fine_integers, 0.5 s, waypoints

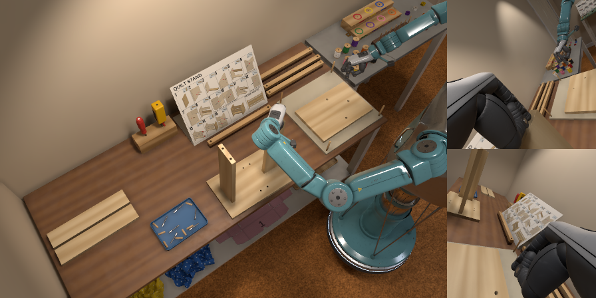R 459 -159 1011, 6 38 -92, 77 57 29, 0, tips 21 44 80, 17 48 124, 6 44 74. L 511 322 1188, 8 -35 -93, -39 85 -35, 0, tips 21 -44 80, 17 -50 125, 6 -43 75. Base. Camera 141 1084 2397, 33 -39 -86, -79 -62 -2
45901,-15899,101055,-12826,-26818,-5721,0,2109,4408,8045,1747,4761,12448,590,4354,7439,51079,32225,118843,-6421,30189,-5746,0,2117,-4403,8034,1686,-4974,12513,581,-4346,7483,0,0,0

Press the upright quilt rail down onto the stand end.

46145,-16218,101973,-12931,-26688,-5773,0,2141,4506,8055,1720,4747,12395,588,4343,7477,51108,32367,118599,-6466,30276,-5599,0,2143,-4449,7996,1792,-4339,12302,573,-4336,7530,3,5,1
